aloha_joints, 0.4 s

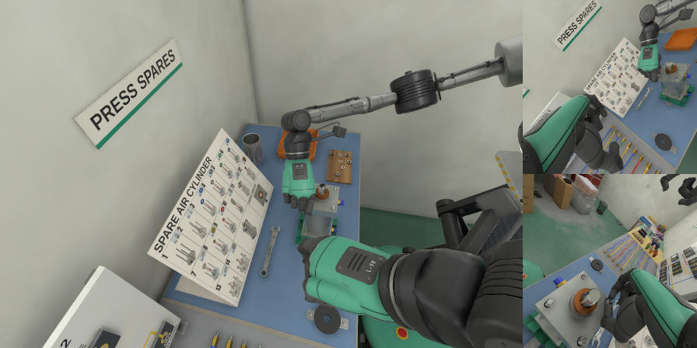R joints 63 2 -52 52 80 -82 -68, 515 76 180, -1 1 -100, -26 97 2, 3, tips 18 33 107, 18 58 108, 6 44 67, -10 41 60, -21 41 54. L joints 46 87 -30 117 91 -67 6, 439 322 362, 1 0 -100, -91 42 -1, 32, tips 16 -15 108, 16 -79 108, 6 -43 74, -10 -40 66, -21 -39 59. Torso joints 357. Base. Camera 475 452 729, 25 -63 -74, -96 -26 -10
[0.800, 1.515, -0.515, 2.050, 1.586, -1.166, 0.098, 0.33, 0.016, -0.015, 0.108, 0.016, -0.079, 0.108, 0.006, -0.043, 0.074, -0.010, -0.040, 0.066, -0.021, -0.039, 0.059, 1.104, 0.030, -0.913, 0.903, 1.402, -1.435, -1.186, 0.03, 0.018, 0.033, 0.107, 0.018, 0.058, 0.108, 0.006, 0.044, 0.067, -0.010, 0.041, 0.060, -0.021, 0.041, 0.054, 0.357, 0.000, 0.000, 0.000]

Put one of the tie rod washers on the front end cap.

[0.800, 1.513, -0.515, 2.049, 1.585, -1.168, 0.097, 0.33, 0.016, -0.014, 0.108, 0.016, -0.079, 0.108, 0.006, -0.043, 0.074, -0.010, -0.040, 0.066, -0.021, -0.039, 0.060, 1.100, 0.027, -0.914, 0.892, 1.400, -1.431, -1.197, 0.04, 0.018, 0.032, 0.107, 0.018, 0.060, 0.108, 0.006, 0.044, 0.067, -0.010, 0.041, 0.060, -0.021, 0.041, 0.054, 0.357, 0.000, 0.000, 0.000]
